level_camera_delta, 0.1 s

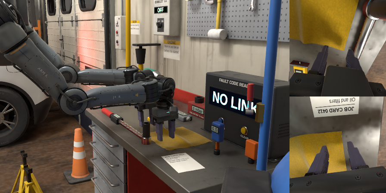R 86 438 1215, 5 100 2, -89 5 -45, 44. L 11 437 1391, 5 100 3, -89 6 -45, 44. Base. Camera 493, 0 22 98, 100 0 0

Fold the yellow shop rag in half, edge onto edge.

R500502500500501500503 L500502499499500500503 B500500500
